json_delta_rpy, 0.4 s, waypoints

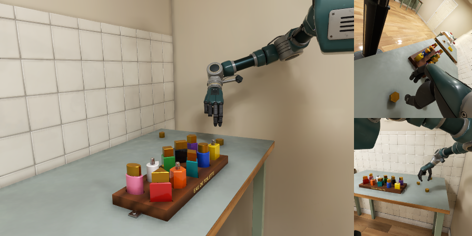R 451 -228 105, 1 1 -100, -35 94 0, 41, tips 15 19 124, 24 75 126, 6 75 125, -10 40 66, -22 39 59. Base. Camera 84 750 316, 49 -85 -18, -87 -49 -3

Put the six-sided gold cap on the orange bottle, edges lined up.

{"arm": {"position": {"x": 2.5, "y": -25.7, "z": -54.4}, "rotation": {"roll": -0.2, "pitch": -0.2, "yaw": 2.9}, "grip": 0.42, "thumb": {"thumb_x": -0.2, "thumb_y": 0.0, "thumb_z": -0.1}, "index": {"index_x": 0.0, "index_y": 0.1, "index_z": 0.0}, "middle": {"middle_x": 0.0, "middle_y": 0.1, "middle_z": 0.0}, "ring": {"ring_x": -0.1, "ring_y": 0.0, "ring_z": 0.2}, "little": {"little_x": 0.3, "little_y": 0.0, "little_z": -0.4}}, "base": {"forward": 0.0, "left": 0.1, "turn_left": 0.0}}
